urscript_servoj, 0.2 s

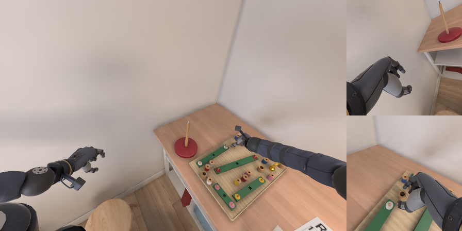R joints 71 29 -114 58 35 -26 119, 711 -228 68, 22 37 -90, 85 -52 0, 24, tips 15 20 125, 15 74 126, 6 43 74, -10 40 66, -21 39 60. L joints 60 109 -109 135 -22 -27 103, 341 405 202, 26 0 -97, -97 0 -26, 26, tips 15 -18 124, 15 -75 126, 7 -44 74, -10 -40 66, -22 -39 60. Torso joints 826. Base. Head 14 42. Camera 131 20 744, 72 18 -67, 24 -97 0
servoj([1.2427, 0.5062, -1.9910, 1.0096, 0.6073, -0.4607, 2.0754]) # right
rq_move(192) # right
set_thumb([0.015, 0.020, 0.125]) # right
set_index([0.015, 0.074, 0.126]) # right
set_middle([0.006, 0.043, 0.074]) # right
set_ring([-0.010, 0.040, 0.066]) # right
set_little([-0.021, 0.039, 0.060]) # right
servoj([1.0552, 1.9072, -1.9060, 2.3600, -0.3795, -0.4774, 1.8035]) # left
rq_move(185) # left
set_thumb([0.015, -0.018, 0.124]) # left
set_index([0.015, -0.075, 0.126]) # left
set_middle([0.007, -0.044, 0.074]) # left
set_ring([-0.010, -0.040, 0.066]) # left
set_little([-0.022, -0.039, 0.060]) # left
set_torso([0.826])
set_base([0.000, 0.000, 0.0000])
set_head([0.2457, 0.7339])

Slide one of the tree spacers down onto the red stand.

servoj([1.2074, 0.4599, -1.9959, 0.8973, 0.6444, -0.4016, 2.0385]) # right
set_thumb([0.014, 0.020, 0.125]) # right
set_index([0.015, 0.073, 0.126]) # right
set_thumb([0.015, -0.019, 0.124]) # left
set_middle([0.006, -0.044, 0.074]) # left
set_little([-0.021, -0.039, 0.060]) # left
